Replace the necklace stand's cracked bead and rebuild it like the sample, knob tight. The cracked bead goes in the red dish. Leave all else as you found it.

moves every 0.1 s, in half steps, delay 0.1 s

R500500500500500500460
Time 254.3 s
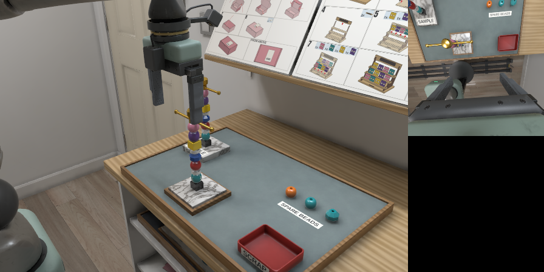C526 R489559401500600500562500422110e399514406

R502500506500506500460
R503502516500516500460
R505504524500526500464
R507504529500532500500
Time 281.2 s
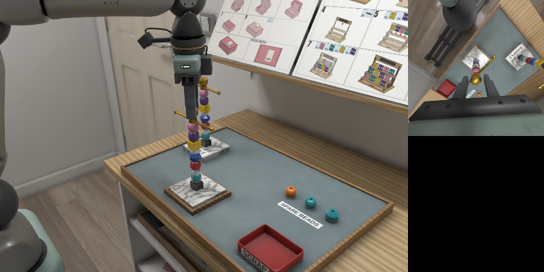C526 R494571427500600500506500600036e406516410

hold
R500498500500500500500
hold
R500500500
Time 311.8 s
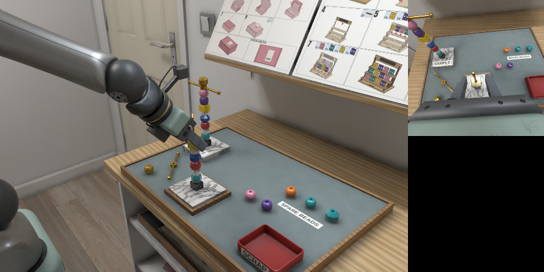C526 R496589429550577540562500421042e381513402

R500498500500500500460
R500498500500500500460
R500500500500500500463
hold
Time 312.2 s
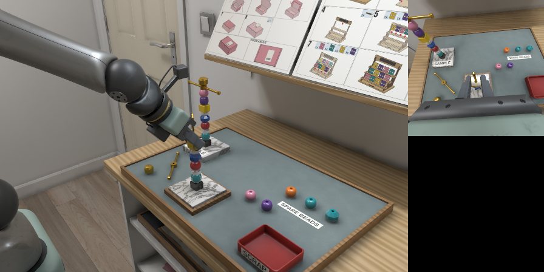C526 R496589429551577540562500421022e381513402

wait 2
R500478500
R500452500
R499434498
R500426500
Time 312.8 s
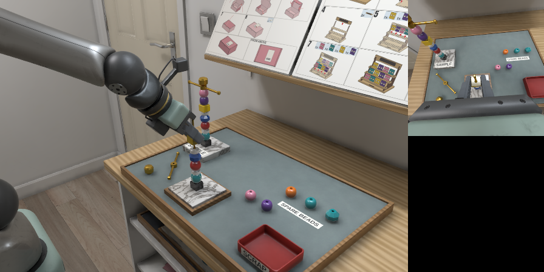C526 R496584429550577539562500421022e379513401

R500420500
R501424498
R510440486
R523460472
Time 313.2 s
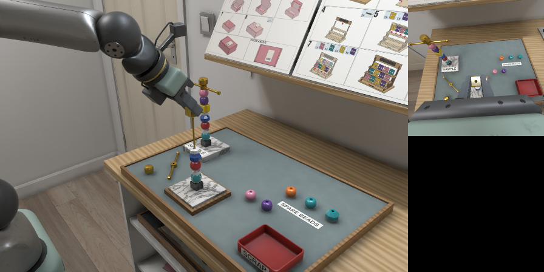C526 R496565428550577539562500421022e377514401

R542498454
R557534441
R561562446
R557578455
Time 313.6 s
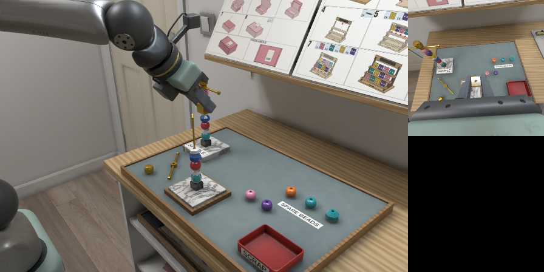C526 R506568417550577540562500422022e389513403

R554588465
R552592472
R548594473
R544594474
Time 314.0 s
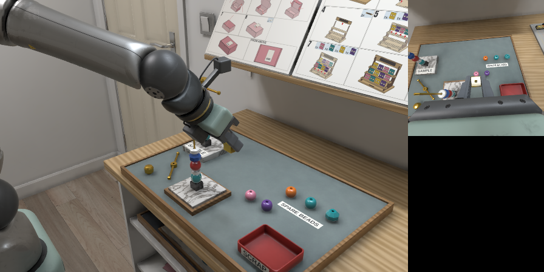C526 R518587410550577540562500422022e406516405

R538596480
R531600484
R518594490
R507582496
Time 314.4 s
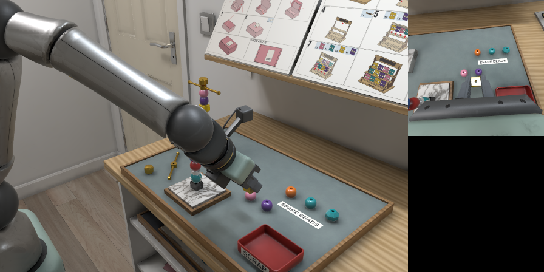C526 R526609406550577540562500421022e421521405

R501558498
R500536500
R500516500
hold
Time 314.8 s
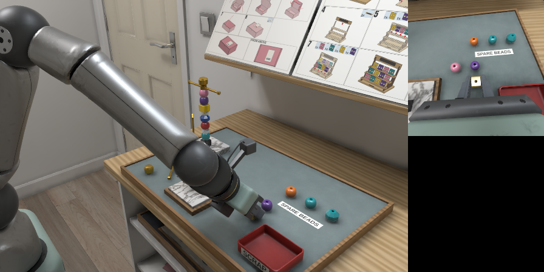C526 R526620405550577540562500421022e426523404

hold
R500500500500500500520
hold
hold
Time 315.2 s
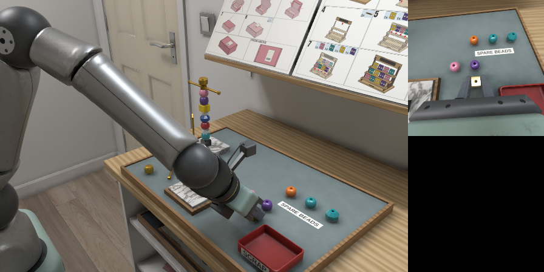C526 R526621405551577540562500421042e426523404

hold
R500496500
R495476497
R488452495
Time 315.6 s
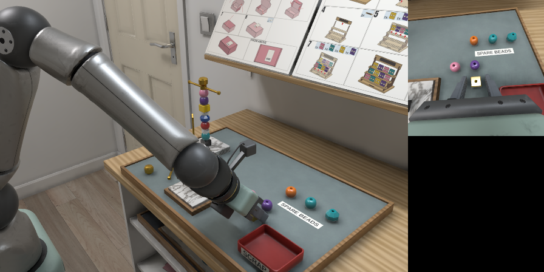C526 R526620405550577540562500421042e426523404

R468434499
R446432508
R429438513
R422446518
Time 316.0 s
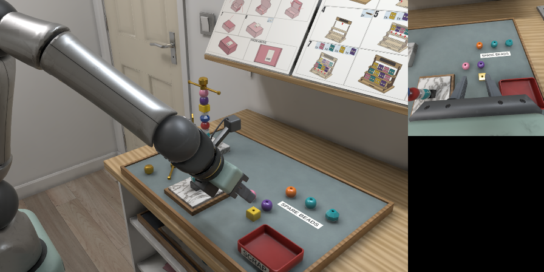C526 R515604406551577539562500421042e408516404

R419448523
R421450530
R426452539
R433452548
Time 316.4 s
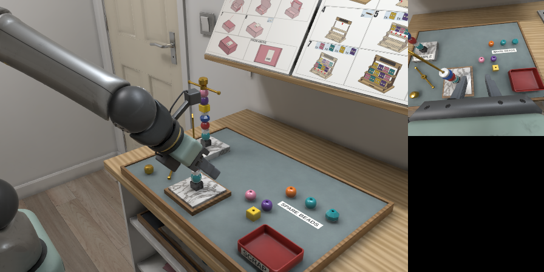C526 R498593413551576539562500421042e385513402

R449462553
R468478554
R498504549
R522522539
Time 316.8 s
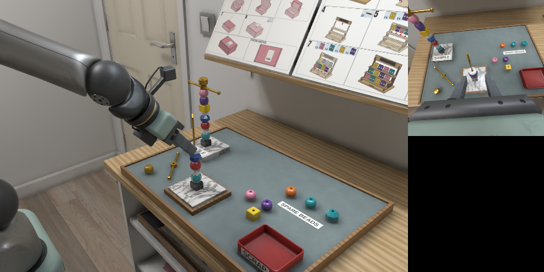C526 R491588424551577539562500421042e376514401

R530524529
R522516518
R513508509
hold
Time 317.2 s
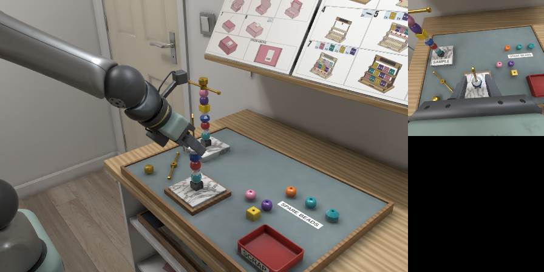C526 R496592429550577539562500421042e382513402

hold
R500500500500500500460
hold
hold
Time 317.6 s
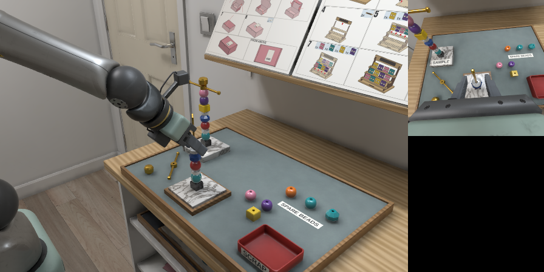C526 R496592429550577540562500421022e382513402

hold
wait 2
R499472498
R499444498
R500426500
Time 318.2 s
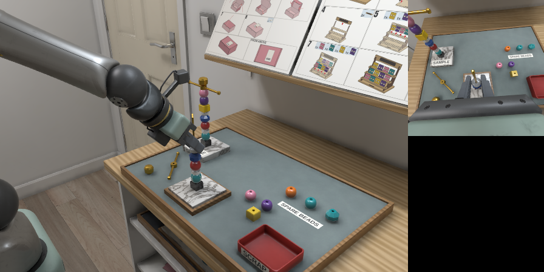C526 R496588428550577540562500421022e380513402

R500420500
R498414501
R501416498
R509434489
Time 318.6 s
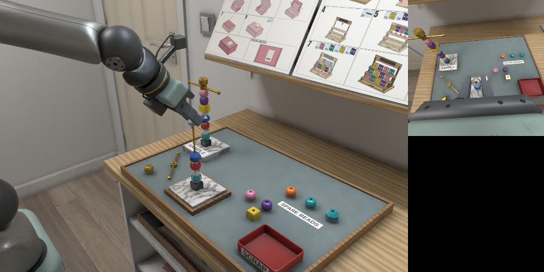C526 R496570428550577539562500421022e376514402

R520458475
R540498459
R553534448
R554564456
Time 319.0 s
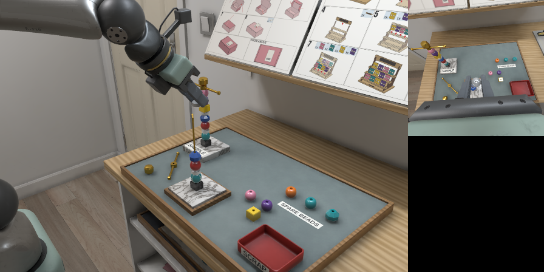C526 R502565422550577540562500421022e384513402

R546582471
R540594486
R536596493
R532598494
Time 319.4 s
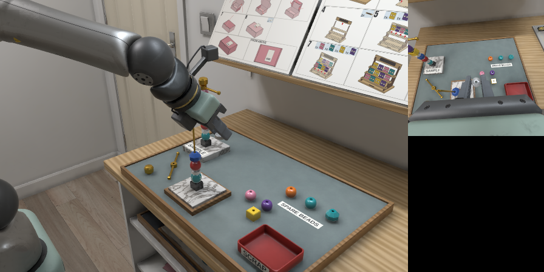C526 R512583416550577540562500422022e398514404

R528598496
R522598497
R516598499e559516495
R510588499
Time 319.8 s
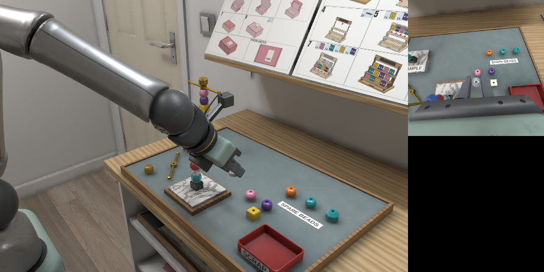C526 R518605416550577540562500421022e411517405

R504574499
R501552502
R500534500
R499516498
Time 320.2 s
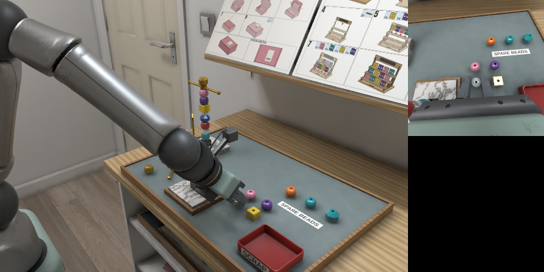C526 R519620415550577540562500421022e419520404

hold
hold
R500500500500500500520
hold
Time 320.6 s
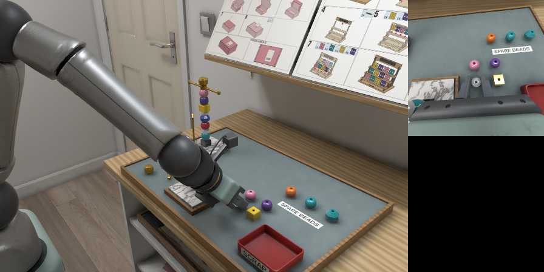C526 R519621415551577540562500421022e419520404

hold
hold
R498496501
R495474497
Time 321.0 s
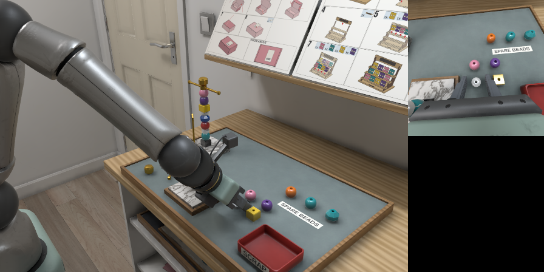C526 R519621415551577540562500421042e419520404

R488450495
R470434490
R448430487
R430434490
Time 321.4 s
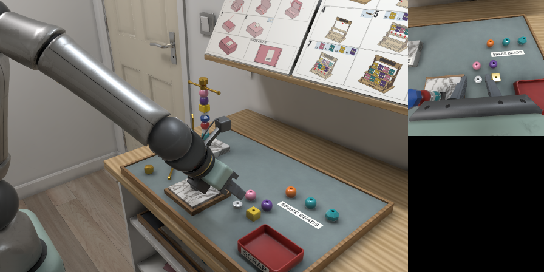C526 R512607413551577540562500421042e406516404

R422442497
R421448514
R426452531
R443462545
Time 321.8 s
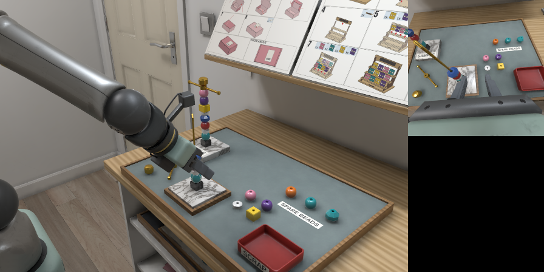C526 R495595416551576539562500421042e383513403

R465478550
R496504549
R521524540
R529528527
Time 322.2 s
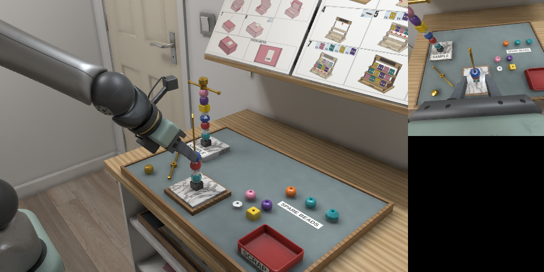C526 R493595426551577539562500421042e380513403

R522518518
R512506511
hold
hold
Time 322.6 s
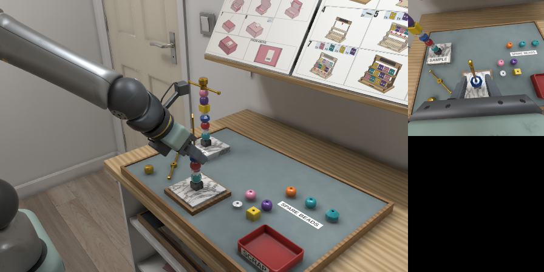C526 R496597429550577540562500421042e384513404

R502500499500500500460
R502500499500500500460
R500500500500500500472
hold
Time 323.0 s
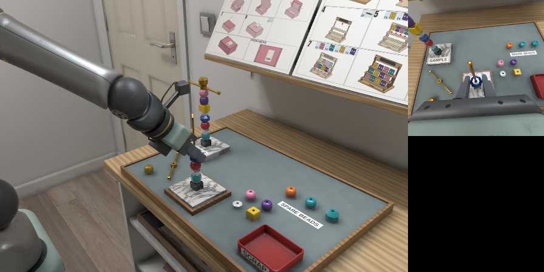C526 R496597429550577540562500421027e384513404

hold
hold
R499478498
R499454498
R500436500
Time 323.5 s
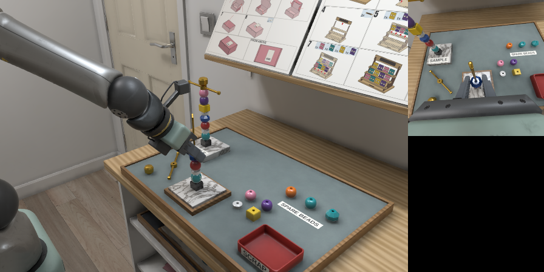C526 R496594428551577540562500421027e382513404

R500426500
R498422501
R500422500
R500422500
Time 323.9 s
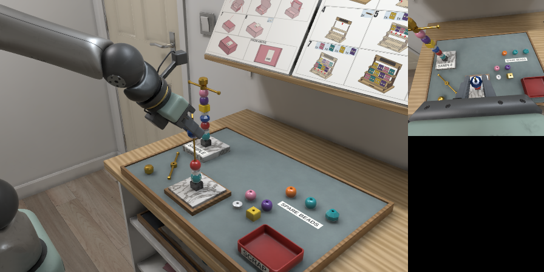C526 R496578428551577539562500421027e377513403

R501426498
R509440487
R520460471
R537498451
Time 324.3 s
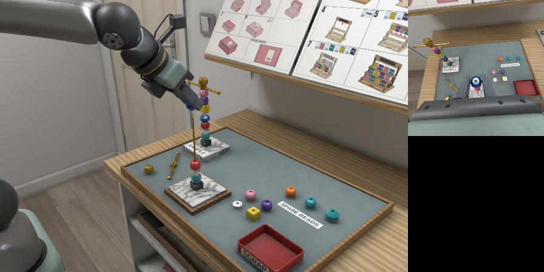C526 R497563426551577539562500421027e378513403

R549534435
R549562435
R543578443
R537588451
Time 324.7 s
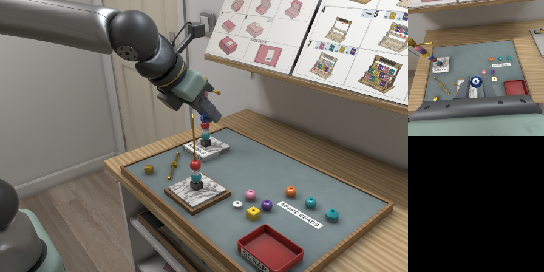C526 R506570415550577540562500422027e387513403

R533594457
R529594460
R530594462
R526598469
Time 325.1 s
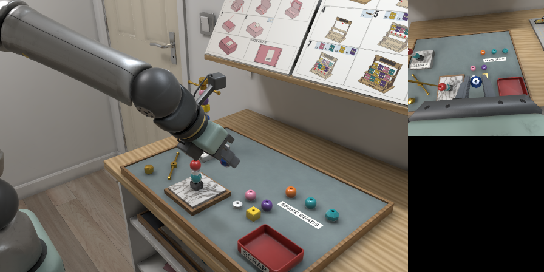C526 R514593404550577540562500421027e405516402

R520600475
R510592484
R504580493
R500558500
